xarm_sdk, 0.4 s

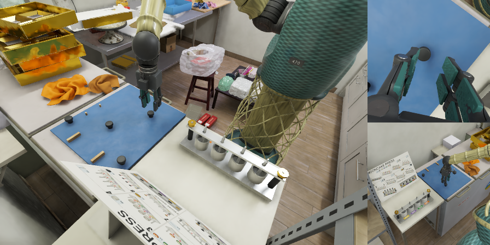R 732 -360 94, -1 0 -100, -32 95 0, 39. Camera 1092 81 567, -56 -42 -72, -65 76 7
arm.set_servo_cartesian([731.7, -360.2, 94.4, 179.8, -0.7, -161.2])
arm.set_gripper_position(300)

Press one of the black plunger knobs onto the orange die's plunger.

arm.set_servo_cartesian([732.5, -372.3, 85.8, 180.2, -0.5, -156.7])
